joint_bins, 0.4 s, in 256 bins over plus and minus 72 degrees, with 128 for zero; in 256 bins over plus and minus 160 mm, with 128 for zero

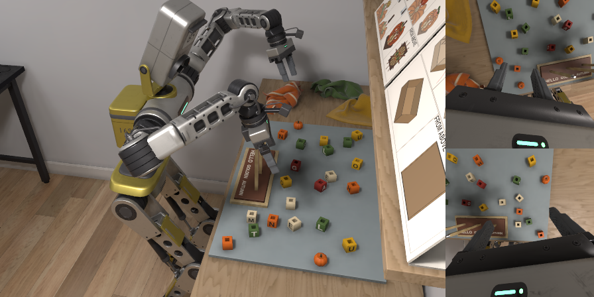R joints 147 56 -117 105 112 -85 33, 440 -255 302, 37 8 -93, 21 -98 0, 110. L joints 145 61 -117 107 112 -81 20, 439 257 284, 38 -16 -91, -40 -92 0, 47. Torso joints 335. Base. Camera 538 -1213 1027, -19 78 -59, 98 21 -4

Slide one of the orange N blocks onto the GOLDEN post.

128 128 128 128 128 128 128 255 118 139 130 132 129 137 96 110 128 128 128 128
